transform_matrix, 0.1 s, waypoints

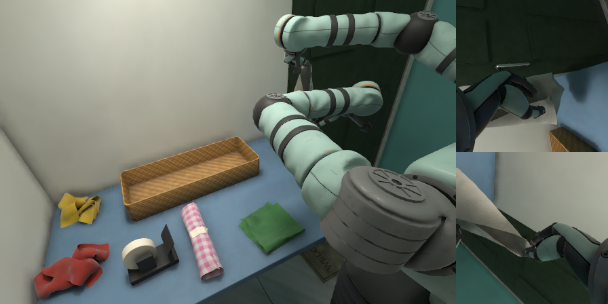R 605 -84 1153, 3 -87 -49, 97 14 -20, 0, tips 14 41 102, 18 50 105, 4 42 104. L 536 -98 967, 49 46 -74, -72 69 -5, 28, tips 13 -19 105, 18 -60 105, 4 -60 105. Base. Camera -24 461 1370, 77 -30 -56, -41 -91 -8
right matrix: -0.248 0.968 0.025 0.605 0.468 0.143 -0.872 -0.084 -0.848 -0.204 -0.489 1.153; gripper: 0.000; thumb: 0.014 0.041 0.102; index: 0.018 0.050 0.105; middle: 0.004 0.042 0.104
left matrix: -0.490 -0.721 0.489 0.536 -0.562 0.691 0.455 -0.098 -0.666 -0.052 -0.744 0.967; gripper: 0.028; thumb: 0.013 -0.019 0.105; index: 0.018 -0.060 0.105; middle: 0.004 -0.060 0.105
base: 0.000 0.000 0.000

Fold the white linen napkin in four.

right matrix: -0.254 0.967 0.034 0.605 0.464 0.153 -0.873 -0.084 -0.848 -0.206 -0.487 1.152; thumb: 0.013 0.046 0.100; index: 0.017 0.043 0.103; middle: 0.003 0.040 0.103
left matrix: -0.491 -0.721 0.489 0.536 -0.563 0.691 0.454 -0.098 -0.665 -0.053 -0.745 0.968; index: 0.018 -0.059 0.105
base: 0.001 0.000 0.000
